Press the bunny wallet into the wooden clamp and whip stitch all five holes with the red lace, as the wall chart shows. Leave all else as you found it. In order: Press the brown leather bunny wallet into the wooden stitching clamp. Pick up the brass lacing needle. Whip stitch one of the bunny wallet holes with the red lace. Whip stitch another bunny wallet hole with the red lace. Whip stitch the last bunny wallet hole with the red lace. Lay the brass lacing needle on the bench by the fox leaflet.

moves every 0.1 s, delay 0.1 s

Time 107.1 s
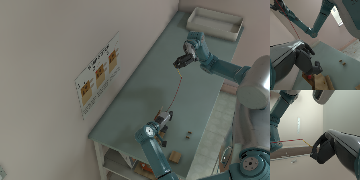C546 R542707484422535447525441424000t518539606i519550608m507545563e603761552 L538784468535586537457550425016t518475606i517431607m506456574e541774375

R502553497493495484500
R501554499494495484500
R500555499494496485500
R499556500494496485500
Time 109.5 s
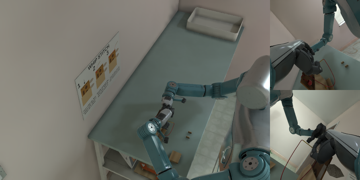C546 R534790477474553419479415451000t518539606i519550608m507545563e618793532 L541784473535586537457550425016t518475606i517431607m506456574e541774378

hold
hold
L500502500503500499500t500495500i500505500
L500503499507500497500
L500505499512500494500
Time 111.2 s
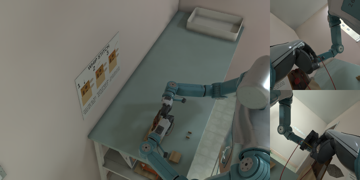C546 R534790477474553419479415451000t518539607i519550608m507545563e618793532 L544790476551549570474587458000t517462607i519448608m506456574e557791383

Lt500500499i500501499
Lt501499498i501503498
Lt501498498i501505498m500500498
Lm500500497
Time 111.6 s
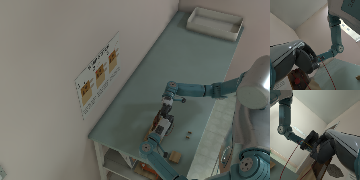C546 R534790477474553419479415451000t518539607i519550608m507545563e618793532 L544790476551550570474587458000t518461606i519448608m506456574e557791383

Lt500497499m500500497
Lt500496498i501504497m500500497
Lt500495498i501505497m500500497
Lt500494497m500500497
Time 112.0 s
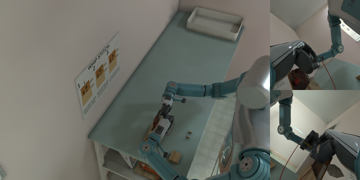C546 R534790477474553419479415451000t518539607i519550608m507545563e618793532 L544790476551550570474587458000t518461606i520449608m506456570e557791383

hold
Li501506496m500500497
Rt500503498i500497498
Rt499500500i500499500
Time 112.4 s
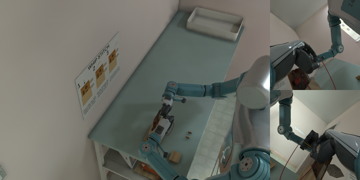C546 R534790477474553419479415451000t518539607i519550608m507545563e618793532 L544790476551550570474587457000t518461606i520449608m506456566e557791383

Rt500499500i500501500 L501500500m500500497
Rt500498500i500502500
Rt500497500i499503500
Rt500496500i499504500
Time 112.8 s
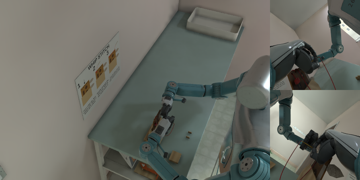C546 R534790477474553419479415451000t517537607i519552608m507545563e618793532 L544790476551550570474587457000t518461606i521449608m506456563e557791382

Rt500492501i499509500m500500502
Rt500494501m500497505
Rt500498500m499498508
Rt501502499m499499507
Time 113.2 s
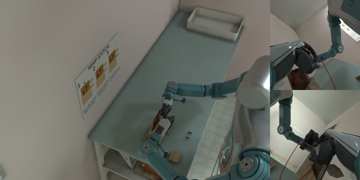C546 R534790477474553419479415451006t517530607i518560608m507543567e618793532 L544790476551550570474587458000t518461606i521449608m506456563e557791382

R501498503t500502499m500501506
R503494509m500500502
R503490512503501499500m500500502 L499500501
R500488510508501497500 L498500501500499500500
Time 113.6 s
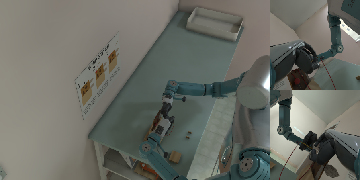C546 R534788480474553420479416451005t517532606i518561608m506543573e618793532 L544790476551550570474587458000t518461606i521449608m506456563e557791382

R497487506513501496500 L498500502500498500500
R495488503516502494500 L498500502500497500500
R494488501518502494500 L497499503500497500500
R493488501518502494500 L497500503500496500500
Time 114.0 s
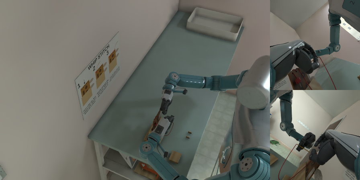C546 R533784482477570432472428436005t517533606i518561608m506543574e617786540 L543790477549550572475587457000t518461606i521449608m506456563e558791383

R491491502517502494500 L497500503500497500500
R489496503517503493500 L497500503500497500500e499499497
R487500503518503494500 L497499503500497500500
R486502504518502494500 L497500503500497500500
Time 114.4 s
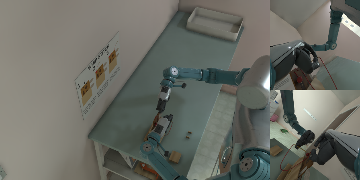C546 R529782484483586453464450422005t517533606i518561608m506543574e609776546 L542790479546550574477587456000t518461606i521449608m506456563e558792382

R486502504518502494500 L497500504500498500500
R485503504518502494500 L496499504500498500500
R486502504516502494500 L496499503500497500500
R489502503513502495500 L497500503t501495498m500499500
